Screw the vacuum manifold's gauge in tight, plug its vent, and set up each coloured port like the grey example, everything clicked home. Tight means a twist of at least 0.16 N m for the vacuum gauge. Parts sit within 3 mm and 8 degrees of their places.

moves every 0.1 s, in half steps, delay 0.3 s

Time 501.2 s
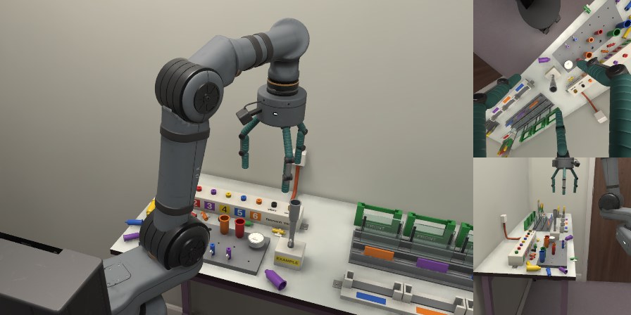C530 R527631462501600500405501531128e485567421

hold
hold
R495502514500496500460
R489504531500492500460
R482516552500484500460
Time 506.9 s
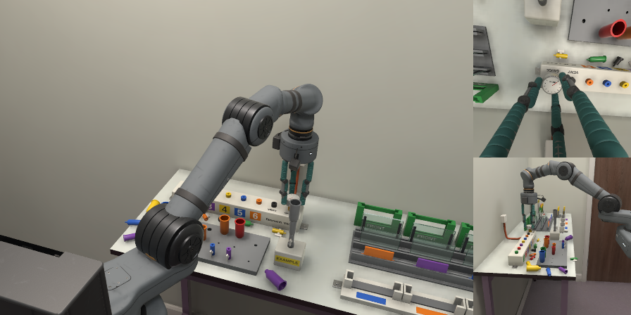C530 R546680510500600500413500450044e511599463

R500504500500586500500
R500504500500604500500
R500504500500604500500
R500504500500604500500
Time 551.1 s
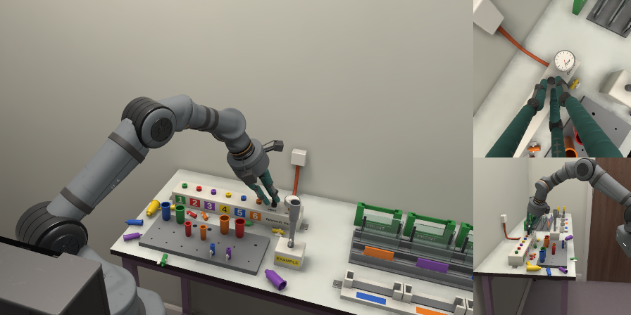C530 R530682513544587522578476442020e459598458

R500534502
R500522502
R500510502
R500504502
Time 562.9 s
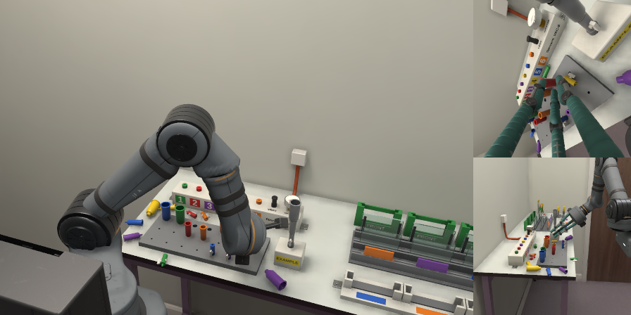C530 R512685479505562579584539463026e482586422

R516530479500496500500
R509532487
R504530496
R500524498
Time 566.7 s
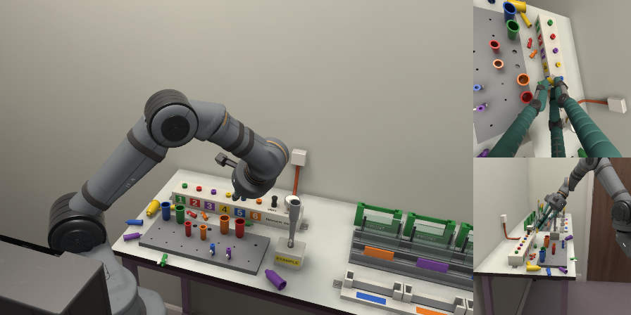C530 R506672505479576561455437563015e474587441

R485504561518422452500
R485504557517436462500
R489508535510462477500
R495510512505484490500
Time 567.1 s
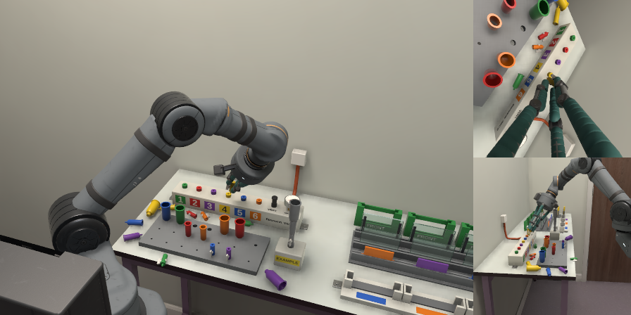C530 R503673517472578555409459511015e476592450

R500506502
hold
hold
hold
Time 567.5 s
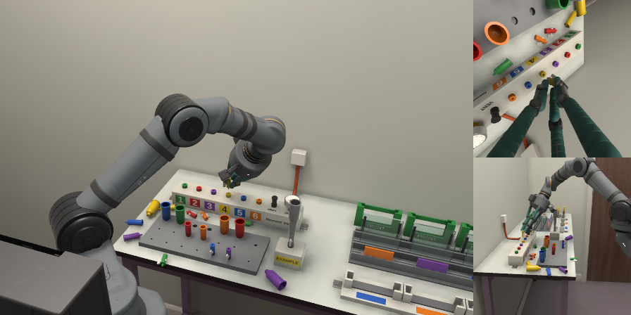C530 R501674522470579554405469492015e477594453

R498508500
R498514500
R500518500498500502500
R500518500
R500518500500500500500
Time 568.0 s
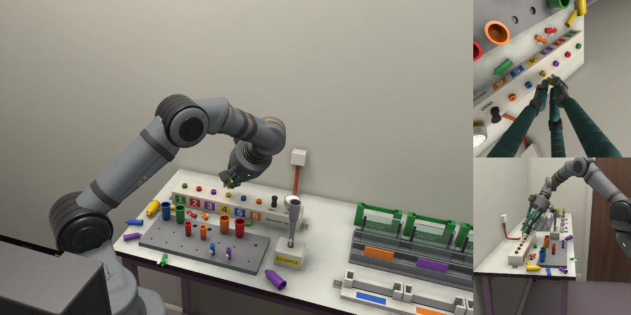C530 R501676522470579554405469492015e477595453

R500516500
R500510500
hold
hold
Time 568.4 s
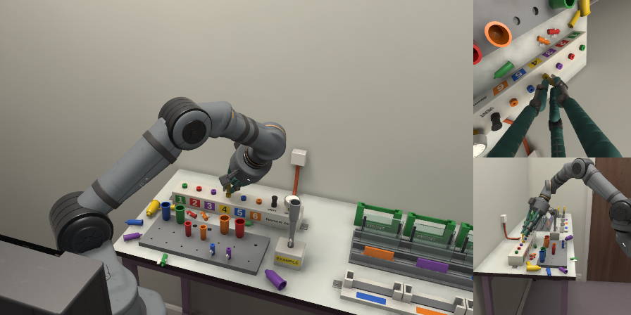C530 R501679522470579554405469492015e478597454

hold
R500500500500500500515
hold
hold
hold
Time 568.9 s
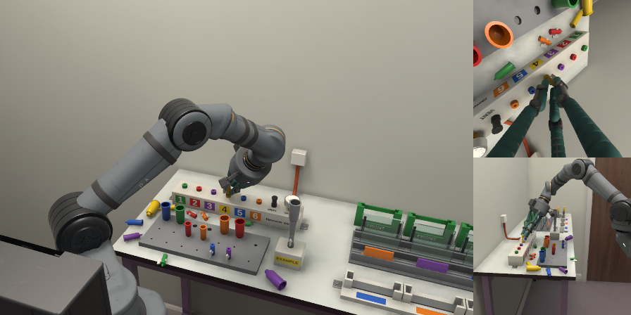C530 R501680522470579554405469492015e478597454

hold
hold
hold
hold
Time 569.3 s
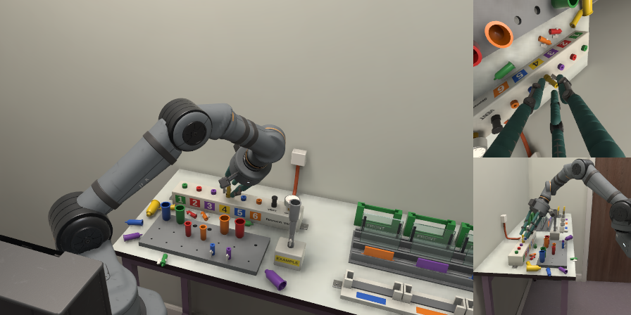C530 R501680522470579554405469492030e478597454

R502494496
R505488492500500500493
R509478485498502500500
R510468479492506501500
R508462481470526503500e474476504
R505462490446548505500
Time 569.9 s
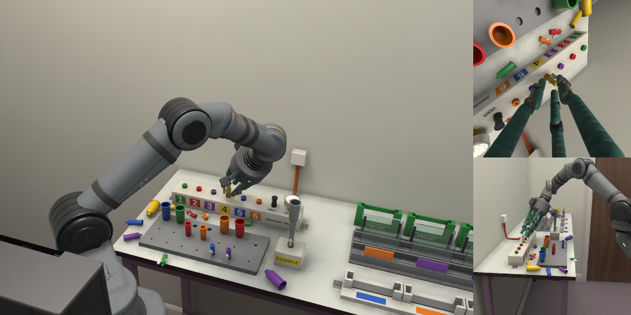C530 R502678520470579553405469493023e478595453

R495472508438560501500
R488486525437564495500
R485496533443564489500
R483502534452560484500
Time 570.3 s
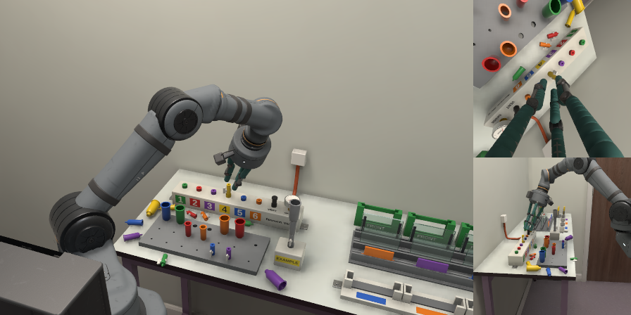C530 R503670518482593533409471531023e472590458

R488508523469544487500
R495510510483526491500
R500506502494512497500
hold
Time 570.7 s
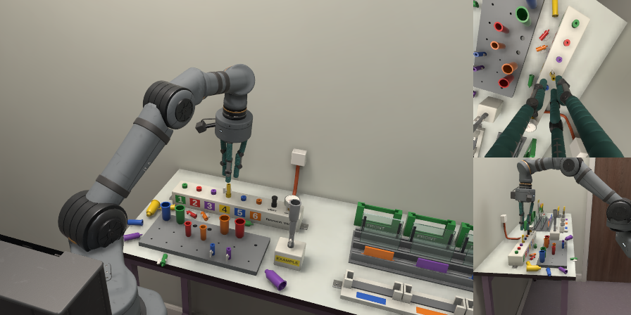C530 R499670525498600503430497571023e468595474

hold
hold
R500508502
R500518502
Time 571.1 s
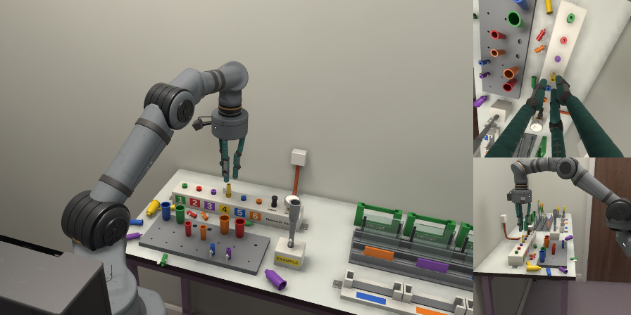C530 R499671525500600500434500575023e467596475

R500528502
R500532500
R500532500
R500530500500502500477
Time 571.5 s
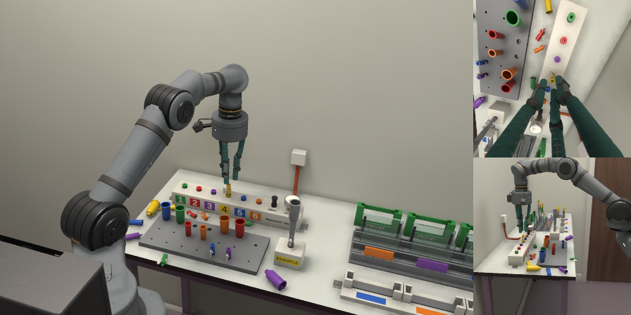C530 R499674525500600500434500575023e467597476

R500522500
R502514500
hold
hold
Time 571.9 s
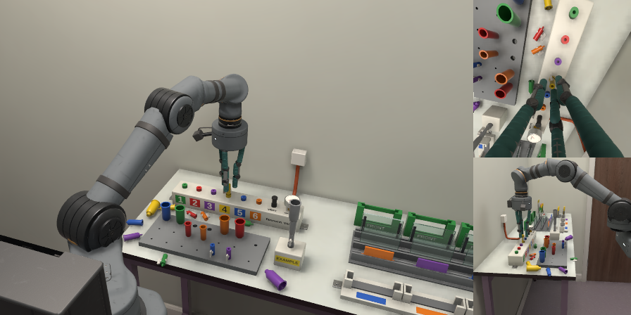C530 R499681525500600500434500575019e467600476

hold
hold
hold
R500494500
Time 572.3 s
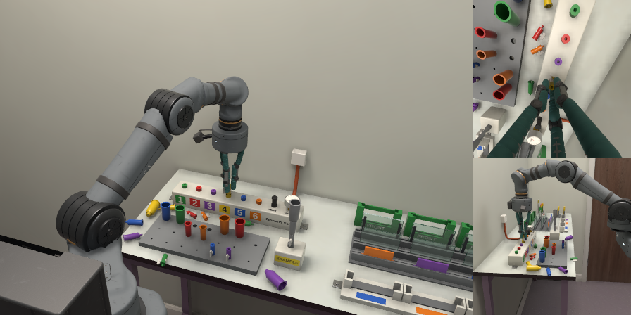C530 R500681525500600500434500575012e467600476

R500486500500494500500
R500478500500474500500
R500474500500450500500
R500478500500422500500e502488498
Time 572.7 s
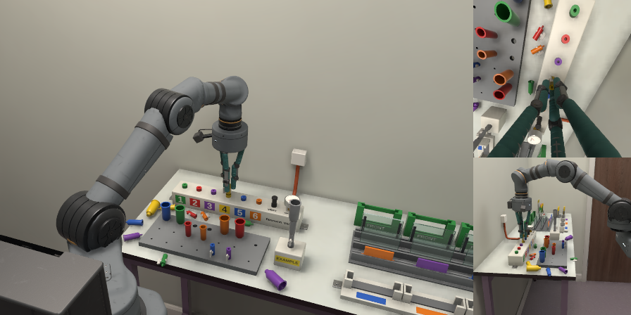C530 R500680525500600500433500574012e467599476

R500484500500402500500
R498488500500398500500
R500492500500406500500
R500502500500436502500
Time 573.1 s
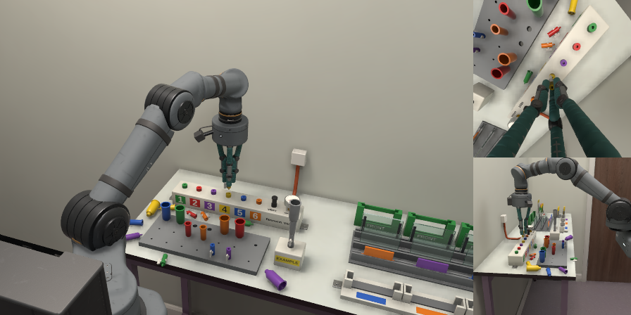C530 R500675525500600500404500529012e468596476

R500510500500468502500
R500508500500488500500
hold
hold
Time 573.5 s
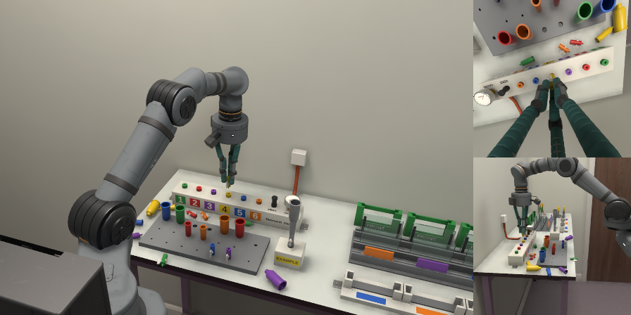C530 R500675525499600500402499481012e469594475

R500500500
R500502500
R502508500500502500500
R502514500500504500500
R502516500
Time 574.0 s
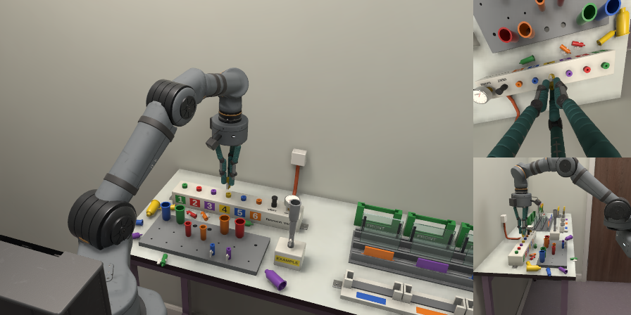C530 R499675525500600500402500480012e469594475

R500516500
R500516500
R500516500
R500516500
